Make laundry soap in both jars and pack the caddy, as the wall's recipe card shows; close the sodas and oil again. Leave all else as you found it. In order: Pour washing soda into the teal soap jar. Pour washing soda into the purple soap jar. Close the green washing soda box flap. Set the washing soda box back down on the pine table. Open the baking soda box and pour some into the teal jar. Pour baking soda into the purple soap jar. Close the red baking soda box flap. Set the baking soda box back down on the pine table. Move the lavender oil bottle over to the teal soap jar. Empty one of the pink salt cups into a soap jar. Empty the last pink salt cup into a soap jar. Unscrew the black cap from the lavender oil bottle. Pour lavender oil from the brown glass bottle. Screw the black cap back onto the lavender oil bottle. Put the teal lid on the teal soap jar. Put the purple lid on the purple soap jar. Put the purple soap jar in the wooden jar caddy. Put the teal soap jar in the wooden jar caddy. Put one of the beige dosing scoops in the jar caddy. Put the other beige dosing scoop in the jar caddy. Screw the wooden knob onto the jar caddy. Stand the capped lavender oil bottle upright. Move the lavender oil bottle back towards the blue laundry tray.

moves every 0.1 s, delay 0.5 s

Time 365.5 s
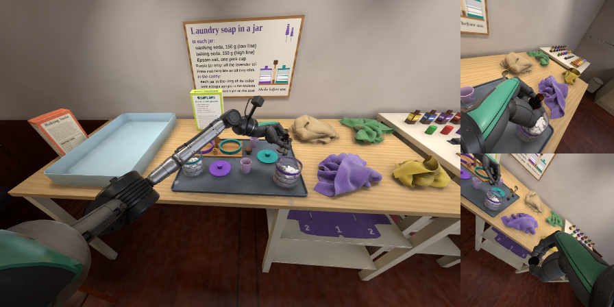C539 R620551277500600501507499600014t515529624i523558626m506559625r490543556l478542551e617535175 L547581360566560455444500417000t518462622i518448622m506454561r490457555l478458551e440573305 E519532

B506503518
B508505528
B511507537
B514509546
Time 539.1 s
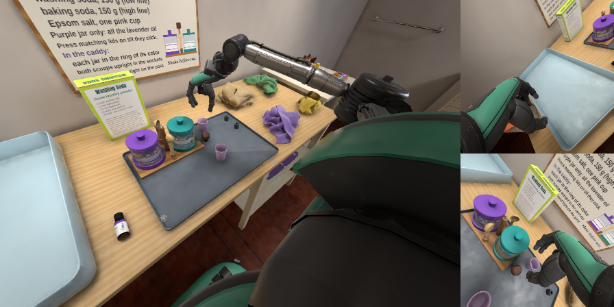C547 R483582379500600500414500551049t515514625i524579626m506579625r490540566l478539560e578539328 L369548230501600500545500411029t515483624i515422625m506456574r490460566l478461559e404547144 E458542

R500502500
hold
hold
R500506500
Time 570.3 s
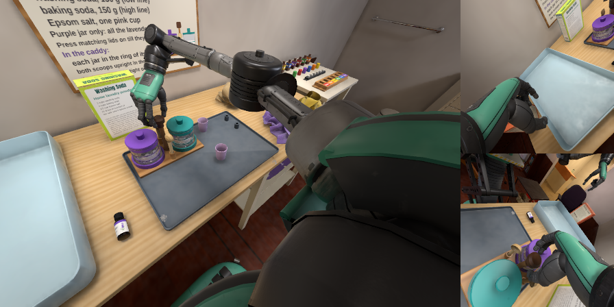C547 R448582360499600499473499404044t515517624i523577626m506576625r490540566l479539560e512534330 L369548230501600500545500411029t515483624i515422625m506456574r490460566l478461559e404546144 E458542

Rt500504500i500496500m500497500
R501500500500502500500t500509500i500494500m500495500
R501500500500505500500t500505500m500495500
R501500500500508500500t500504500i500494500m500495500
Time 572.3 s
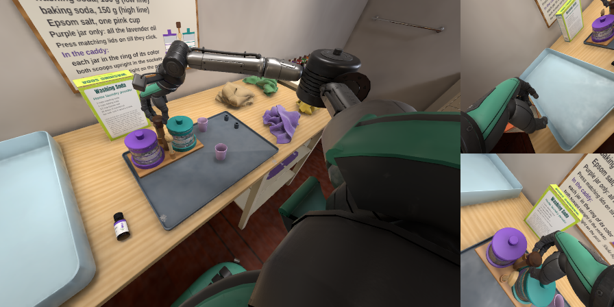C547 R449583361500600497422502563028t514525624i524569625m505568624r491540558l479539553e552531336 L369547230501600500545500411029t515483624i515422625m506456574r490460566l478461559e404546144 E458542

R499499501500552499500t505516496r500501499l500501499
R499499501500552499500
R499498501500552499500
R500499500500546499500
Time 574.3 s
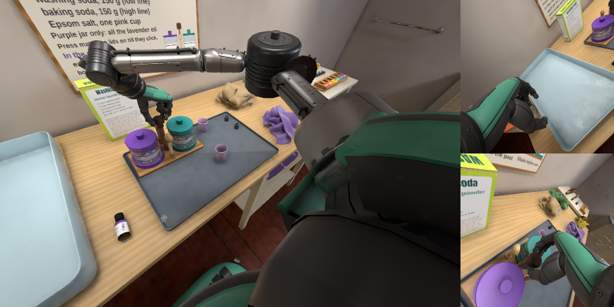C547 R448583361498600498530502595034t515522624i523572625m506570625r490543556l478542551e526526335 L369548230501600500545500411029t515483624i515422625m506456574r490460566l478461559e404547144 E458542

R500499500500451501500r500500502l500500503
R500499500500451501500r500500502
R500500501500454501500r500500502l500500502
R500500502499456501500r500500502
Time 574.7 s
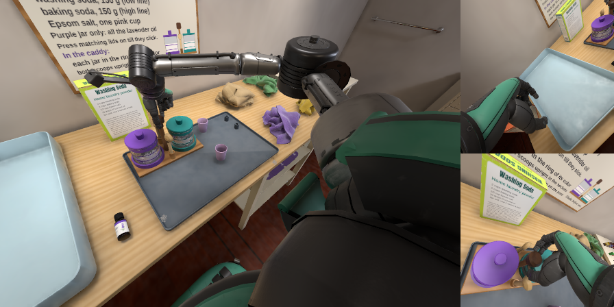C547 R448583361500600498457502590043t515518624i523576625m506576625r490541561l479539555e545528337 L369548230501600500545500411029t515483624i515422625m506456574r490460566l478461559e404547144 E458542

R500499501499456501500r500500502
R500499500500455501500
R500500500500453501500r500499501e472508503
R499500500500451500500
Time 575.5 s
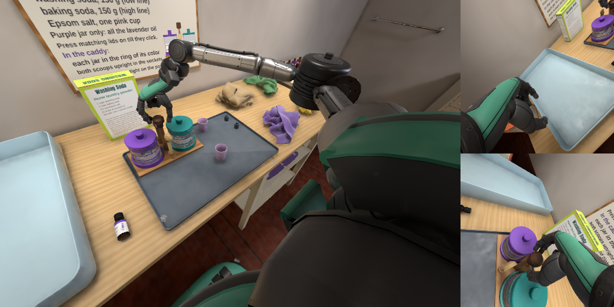C547 R449583361501600500404501474044t515517624i523576625m506576625r490541565l478539559e547534337 L369548230501600500545500411029t515483624i515422625m506456574r490460566l478461559e404547144 E458542

R500499500500466500500
R500499500500482499500
R501499500501495499500
hold
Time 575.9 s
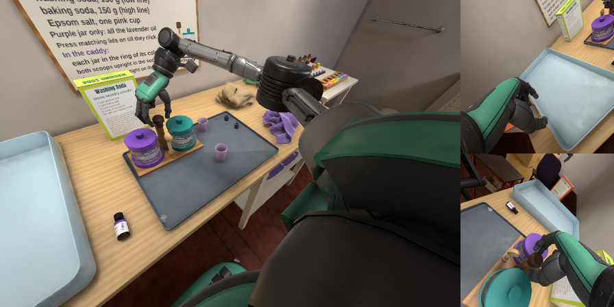C547 R449583361500600499446499416044t515517624i523576625m506576625r490540566l478539559e525535335 L369547230501600500545500411029t515483624i515422625m506456574r490460566l478461559e404546144 E458542

hold
hold
Rt500505500i500495500m500496500
Ri500490500m500490500
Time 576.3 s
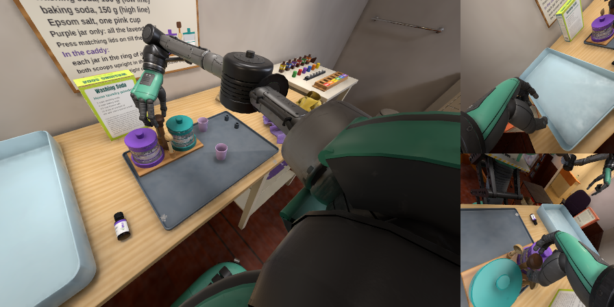C547 R449582361500600499475499403044t515517624i523576625m506576625r490540566l478539559e510534330 L369547230501600500545500411029t515483624i515422625m506456574r490460566l478461559e404546144 E458542

Rt500505500i500495500m500494500
Rt500504500i500495500m500496500
Rt500501500i500499500m500499500
Rt500507498i500496499m500496499r500500499l501500499
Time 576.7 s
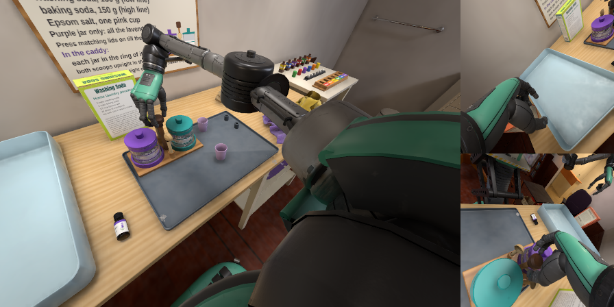C547 R449582361500600500474500403042t515518624i523575625m506576625r490540566l478539559e511534330 L369547230501600500545500411029t515483624i515422625m506456574r490460566l478461559e404546144 E458542

Rt501514497i499494499m500493498r500500497l501500497
Rt501516496i499493498m500492497
R500500500500508500500t500511498i500495499m500493498r500500497l500500497
R500500500500524500500r500500497l500500498e537500516
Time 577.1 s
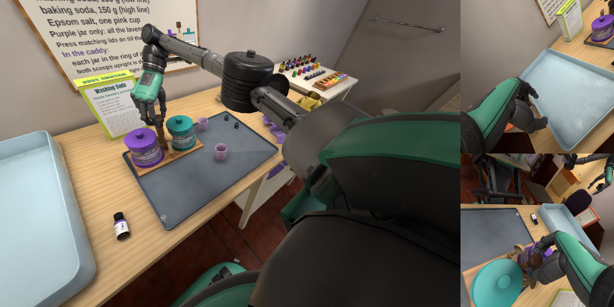C547 R449582361500600500474500403032t515522625i523568625m506570625r490540566l478539559e511534330 L369547230501600500545500411029t515483624i515422625m506456574r490460566l478461559e404546144 E458542

R501500500500537500500t500511498r500500497l500500498
R501500501500545500500t501512498i499495499m500493498r500500497l501501498
R501500501500549500500t502514497i499494499m500492498r500500497l501501498
R501500501500551500500t502515496i498493498m500490497l500501498e554493504
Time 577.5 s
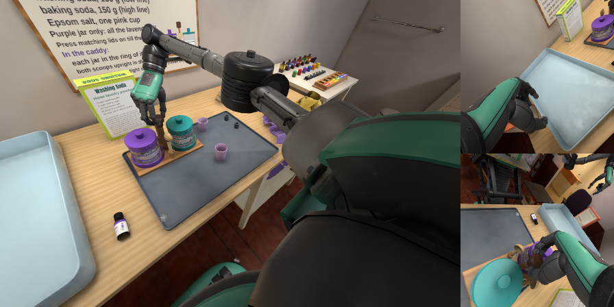C547 R449583361500600500470500405028t515524624i524566625m506569625r490540563l479540556e513534331 L369547230501600500545500411029t515483624i515422625m506456574r490460566l478461559e404546144 E458542

R501500501500551500500i498492498r499501498l500500498
R501500501500548500500l500501498
R502501502501545500500l500501499
R502501502501544500500m499489496r500502499
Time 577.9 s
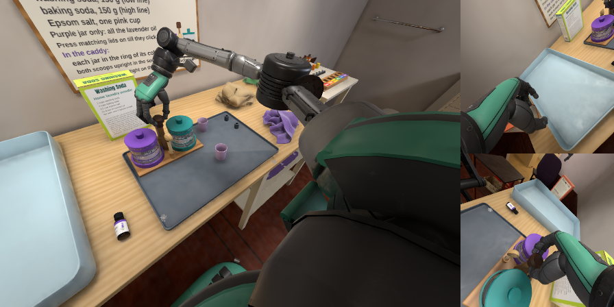C547 R448583361501600500420501441028t515525624i524566625m506569625r491540559l479540554e537535337 L369547230501600500545500411029t515483624i515422625m506456574r490460566l478461559e404547144 E458542

R502500501500543500500e508485498
R501501501500544500500e498494500
R501501501501547499500
R501500501501550499500
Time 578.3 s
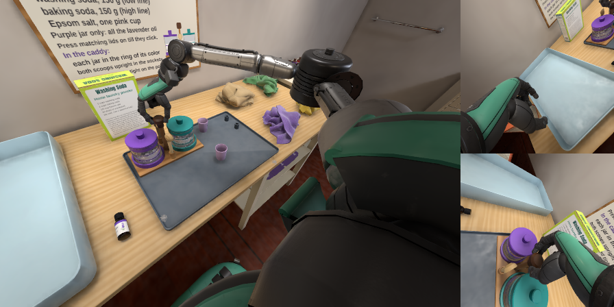C547 R448583361501600499400501508028t515525624i524566625m507569625r490541557l479541551e552530336 L369548230501600500545500411029t515483624i515422625m506456574r490460566l478461559e404547144 E458542

R501500501500551499500
R501500500500551499500
R501500500501551498500e456496498
R501500499500551498500e453493495
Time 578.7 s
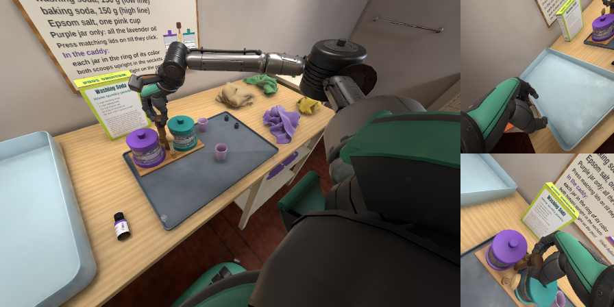C547 R448583361499600498426501567027t515525624i524566625m506569625r490542556l478542551e552527336 L369548230501600500545500411029t515483624i515422625m506456574r490460566l478461559e404547144 E458542

R501500499500551498500
R501500498500550498500e453502489
R501501497500550498500e454496485
R501500497500543499500e460490484
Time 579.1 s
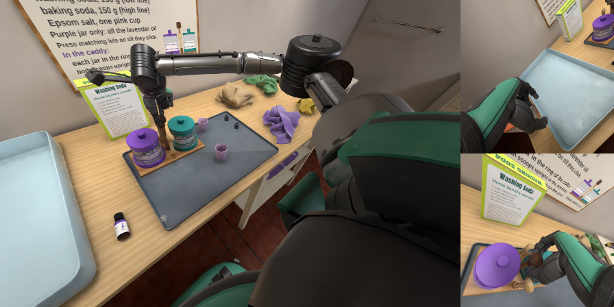C547 R448583361498600499492501600027t516525624i524566625m506569625r490542556l478542551e537526336 L369548230501600500545500411029t515483624i515422625m506456574r490460566l478461559e404546144 E458542

R500500498500524499500
hold
R500500498
hold
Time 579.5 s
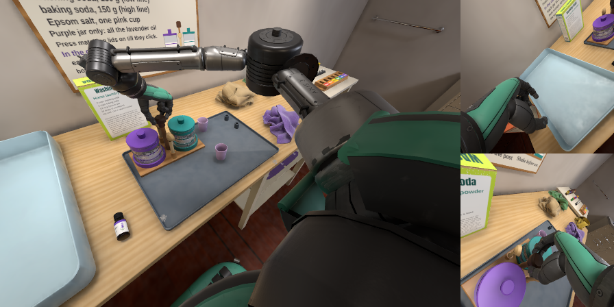C547 R449583361499600500563501578027t516525624i524566625m506569625r490542556l478542551e517525332 L369547230501600500545500411029t515483624i515422625m506456574r490460566l478461559e404546144 E458542

hold
R500500500500500500500
hold
hold
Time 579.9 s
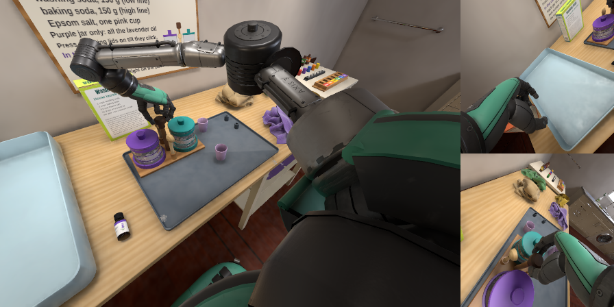C547 R449583361499600500578500563027t516525624i524566625m506569625r490542556l478542551e512523330 L369548230501600500545500411029t515483624i515422625m506456574r490460566l478461559e404547144 E458542

hold
R499500499499498500500t500509498i499496499m500494498
R499500498499493500500t500502500i500499500m500499500
R500500498499476500500t500499500i500501500m500501500
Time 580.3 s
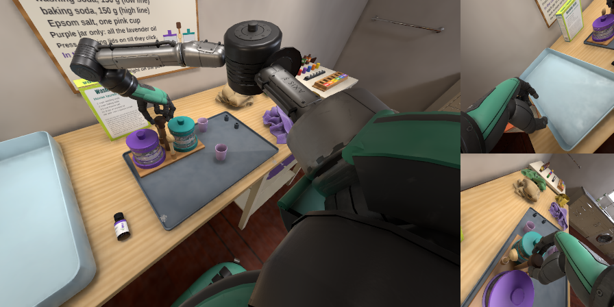C547 R449583361499600501578500563027t516525624i524566625m506569625r490542556l478542551e512523330 L369548230501600500545500411029t515483624i515422625m506456574r490460566l478461559e404547144 E458542

R500500499500459500500t500498500i500501500m500501500
R500500499500452500500t499498500i500502500m500501500e539490511
R500499500500451500500t499497500i500502500m500502500
R501499500500450500500t499494500i500507500m500505500r500499502l500499501
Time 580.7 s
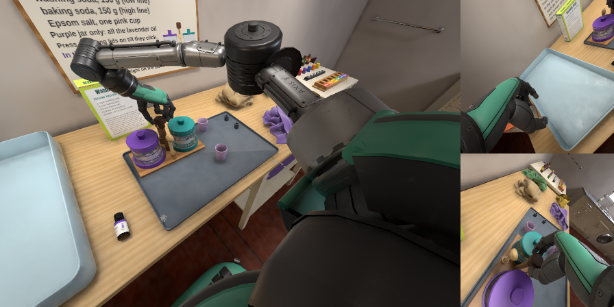C547 R449583361499600500575501566029t516524624i524567625m506569625r490542556l478542551e513523330 L369548230501600500545500411029t515483624i515422625m506456574r490460566l478461559e404547144 E458542

R501500500500450500500t499496500i500507500r500497503l501497503e544499505
R501500500500451500500r500499506l501498505
R501499500500451500500t500499500r500499504l500500504
R501501500499452500500m501501500r500500503l500499503
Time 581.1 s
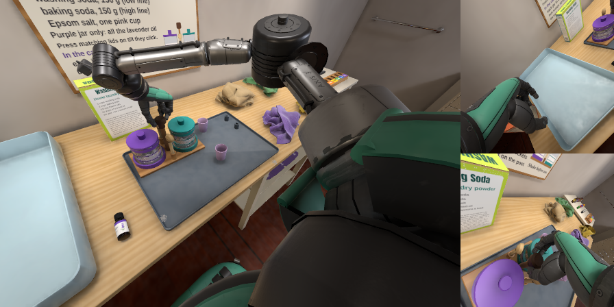C547 R448583361500600499518501598033t516522624i524569626m506571625r490542556l478542551e528520335 L369548230501600500545500411029t515483624i515422625m506456574r490460566l478461559e404547144 E458542

R500499501499453501500r500500502l500500502
R500500502499455501500r500500502
R500499502500457501500r500500502l500500502
R500499501500458501500r500500502
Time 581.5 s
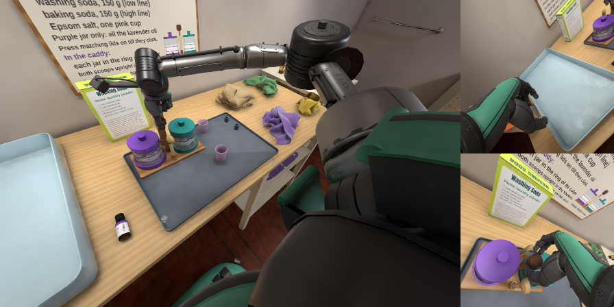C547 R448584361502600500446501584043t515518624i524576626m506576625r490540562l479539556e546522336 L368549231501600500545500411029t515483624i515422625m506456574r490460566l478461559e404547144 E458542

R500499500499458501500r500500502
R500500500499456500500
R500500500500453500500
R500500500500451500500
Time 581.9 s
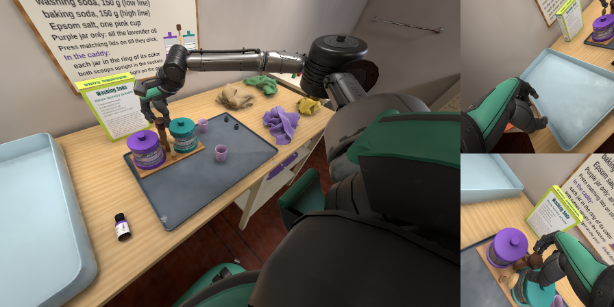C547 R448584361501600501405501531044t515517624i524576626m507577625r490540564l478539558e553526336 L368549230501600500545500411029t515483624i515422625m506456574r490460566l478461559e404547144 E458542

R500500500500450501500
R500500500500450501500
R500500499500451500500e438498489
R500500499500456499500
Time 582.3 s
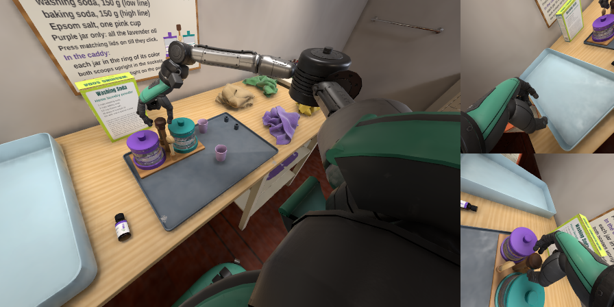C547 R448584361501600501406501466044t515517624i524576626m507577625r490540566l478539559e545533337 L368549230501600500545500411029t515483624i515422625m506456574r490460566l478461559e404547144 E458542

R500498500501474499500
R500498500501491499500
hold
hold
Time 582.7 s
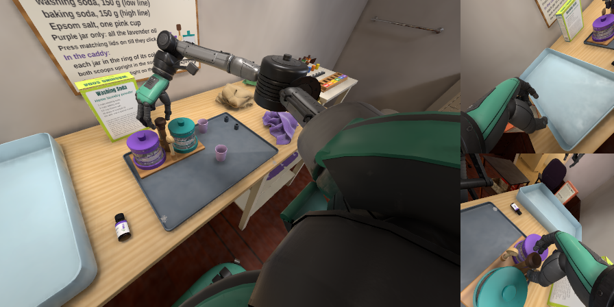C547 R449584360498600500453499412044t515517624i524576626m507577625r490540566l478539559e523534334 L369548230501600500545500411029t515483624i515422625m506456574r490460566l478461559e404547144 E458542

hold
hold
hold
R500499500
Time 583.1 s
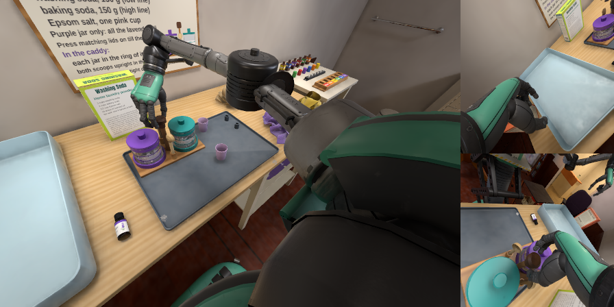C547 R449583360499600500475500403044t515517624i524576626m507577625r490540566l478539559e513533331 L369547230501600500545500411029t515483624i515422625m506456574r490460566l478461559e404546144 E458542

R500499500
hold
hold
Rt500503500i500496500m500496500
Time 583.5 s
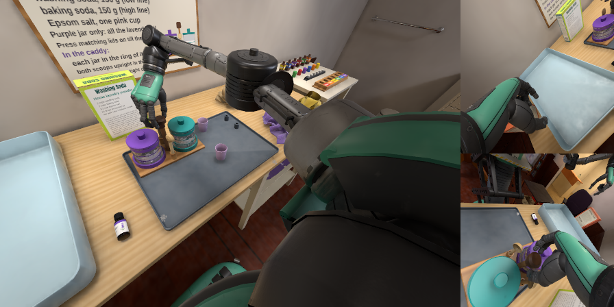C547 R449583360499600500475500403044t515517624i524576626m507577625r490540566l478539559e513533331 L369548230501600500545500411029t515483624i515422625m506456574r490460566l478461559e404546144 E458542

Rt500509500i500494500m500491500
Rt500504500m500495500
Rt500504500i500494500m500495500
Rt500501500i500499500m500499500
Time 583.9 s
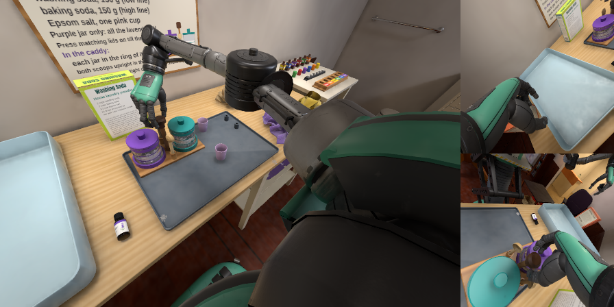C547 R449583360499600501475500403044t515517624i524576626m507577625r490540566l478539559e512533331 L369547230501600500545500411029t515483624i515422625m506456574r490460566l478461559e404546144 E458542

Rt500507499i499497499m500497499r500500498l501500499
Rt501512497i499496498m499496498r500500497l501501497
Rt501507499i500498499m500498499r500500497
R500500499500505500500t501508498i500496499m500497499r500500497l501500497
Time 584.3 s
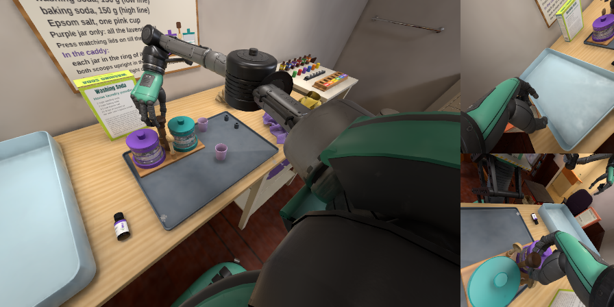C547 R449583361499600501475500403033t515522624i524570626m507570625r490540566l478539559e512533331 L369547230501600500545500411029t515483624i515422625m506456574r490460566l478461559e404546144 E458542

R500499499500522500500t501509498i500494499m500496499r500500497l500500498
R501499500500539500500t501513498i499494499m500495499r500500497l500500498e556499518
R501499500500548501500t502515497i499494499r500500497l500500498
R501499499500550501500t503517497i499493499m500495499r500500497l500501498
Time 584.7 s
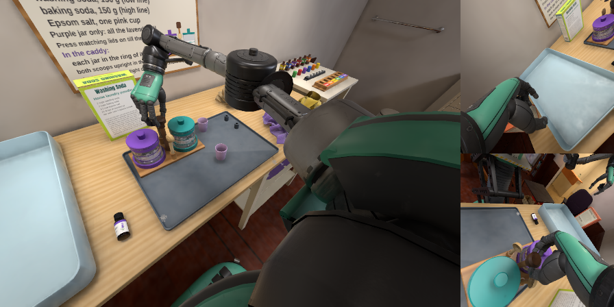C547 R449583361499600501475500403029t515524624i523569625m506568625r490540563l479540557e512533330 L369547230501600500545500411029t515483624i515422625m506456574r490460566l478461559e404546144 E458542

R500500498499551501500t504517496i499492498l500501498e553492503
R500500498499550501500m500494498r500501498l500501498
R500500498500547501500
R500500498500544501500
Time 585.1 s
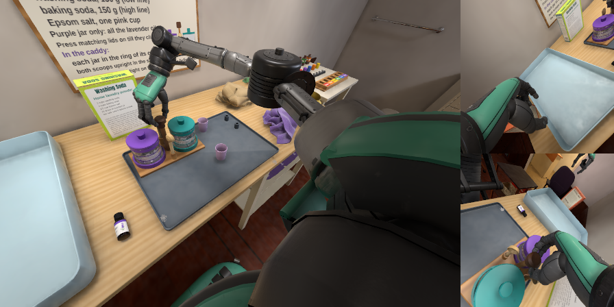C548 R449583361500600501432501427028t514524624i524568625m506566625r490540560l479540554e532533336 L369547230501600500545500411029t515483624i515422625m506456574r490460566l478461559e404546144 E458542

R499500498500542501500t505517496r499501499l500501499
R499500498500541501500e504485498
R499500498500542501500e499490499
R499500498500546500500t505517496r500502499
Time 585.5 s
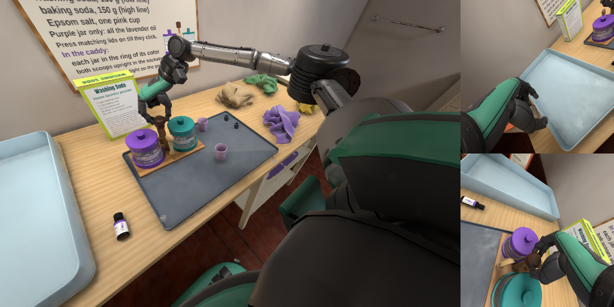C547 R449583361500600501400501490028t513524624i524568625m506566625r491541557l478541552e550529336 L369547230501600500545500411029t515483624i515422625m506456574r490460566l478461559e404546144 E458542

R498500499500549500500
R498500500501550500500
R498500500501551500500
R498499500501551500500
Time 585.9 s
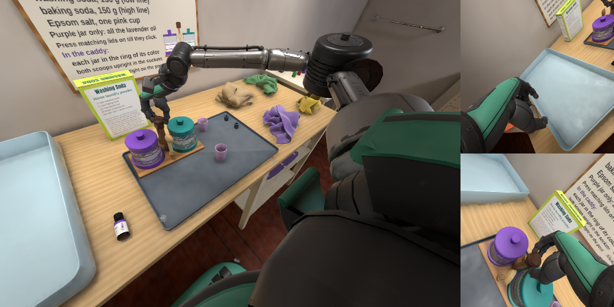C547 R449583361500600500413500550027t513524624i524568625m507566625r490541556l478542551e553524336 L369548230501600500545500411029t515483624i515422625m506456574r490460566l478461559e404547144 E458542

R498499501501551500500e452495495
R498500501500551500500
R499499501500551499500t506517495i498492498e452500489
R500499501500551499500
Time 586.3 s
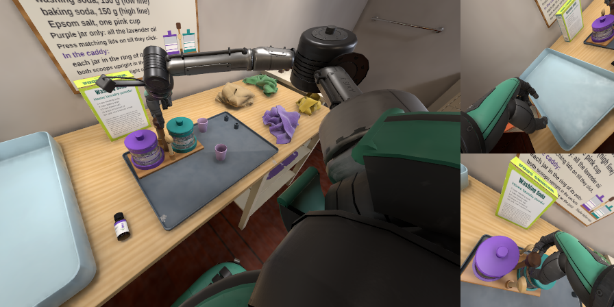C547 R449583360499600500470500595028t514524624i524568625m507566625r490543556l478542551e542523337 L369548230501600500545500411029t515483624i515422625m506456574r490460566l478461559e404547144 E458542

R500499501501547499500e459501485
R500499501501528499500
R500499501501510500500
R501499501500502500500t502517496m499496498
